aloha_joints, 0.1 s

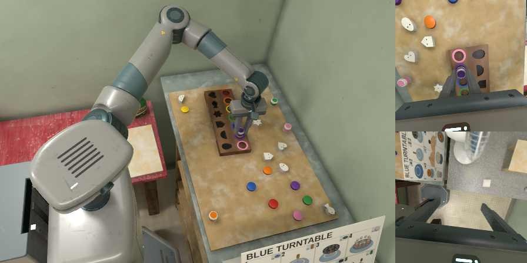R joints 14 134 11 97 138 -106 13, 344 -495 1340, 0 0 -100, 0 -100 0, 128. L joints 115 52 -124 109 -79 73 -43, 568 329 931, 0 0 -100, -100 7 0, 29. Torso joints 668. Base. Camera 167 -302 1888, 19 56 -81, 97 -24 6
[2.004, 0.907, -2.157, 1.898, -1.386, 1.265, -0.755, 0.22, 0.247, 2.333, 0.187, 1.698, 2.406, -1.857, 0.230, 1.00, 0.668, 0.000, 0.000, 0.000]

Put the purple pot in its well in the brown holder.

[1.987, 0.909, -2.161, 1.900, -1.403, 1.250, -0.751, 0.19, 0.247, 2.333, 0.187, 1.698, 2.406, -1.857, 0.231, 1.00, 0.668, 0.000, 0.000, 0.000]
